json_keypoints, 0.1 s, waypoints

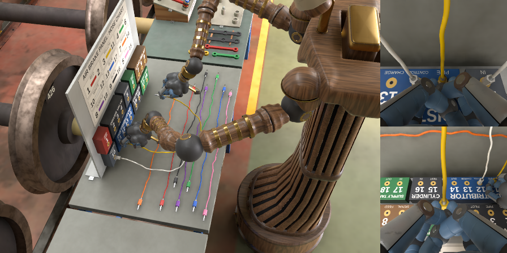R 721 -29 229, 57 0 -82, 59 70 40, 0, tips 0 28 134, -29 2 101, 4 16 174, -15 -4 174. L 873 195 68, 57 0 -82, -58 71 -40, 0, tips 0 -28 136, -29 -2 100, 0 -28 177, -26 1 180. Base. Camera 221 1337 1705, 17 -62 -77, -98 -22 -4
{"right": {"points": [652.1, -28.2, 328.0, 714.7, -35.6, 225.4, 726.4, -21.6, 233.4], "thumb": [0.0, 28.1, 134.1], "index": [-29.2, 2.1, 101.0], "middle": [4.3, 16.3, 174.2], "ring": [-14.7, -4.1, 173.6]}, "left": {"points": [804.3, 194.1, 166.4, 867.1, 201.6, 63.9, 878.7, 187.4, 71.9], "thumb": [0.0, -27.6, 135.9], "index": [-29.4, -1.7, 100.0], "middle": [0.2, -28.2, 176.7], "ring": [-25.5, 1.0, 180.0]}, "base": [0.0, 0.0, 0.000]}

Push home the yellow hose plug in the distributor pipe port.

{"right": {"points": [653.3, -23.9, 328.0, 715.8, -31.3, 225.4, 727.5, -17.2, 233.4], "thumb": [0.0, 34.3, 121.0], "index": [-25.4, 0.0, 113.9], "middle": [-3.7, 4.0, 166.2], "ring": [-2.9, 4.9, 165.9]}, "left": {"points": [750.9, 203.5, 206.2, 814.0, 210.2, 103.8, 825.5, 196.0, 112.0], "thumb": [0.0, -33.8, 120.8], "index": [-25.5, 0.0, 113.0], "middle": [0.3, -26.6, 178.4], "ring": [-26.7, 0.5, 180.0]}, "base": [0.2, 0.0, 0.000]}
